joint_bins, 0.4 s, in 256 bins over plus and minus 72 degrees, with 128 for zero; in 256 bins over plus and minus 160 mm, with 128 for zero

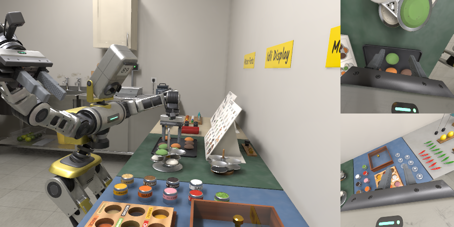R joints 158 70 -92 31 -99 96 -36, 352 -703 380, 83 -7 -56, -9 -100 0, 32. L joints 108 28 -90 104 -72 94 -10, 392 71 91, 0 0 -100, -100 -6 0, 66. Torso joints 272. Base. Camera 720 -1134 441, -27 95 -17, 96 28 4

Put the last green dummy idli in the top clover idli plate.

128 128 128 128 128 128 128 75 123 142 129 135 123 129 96 152 128 128 128 128
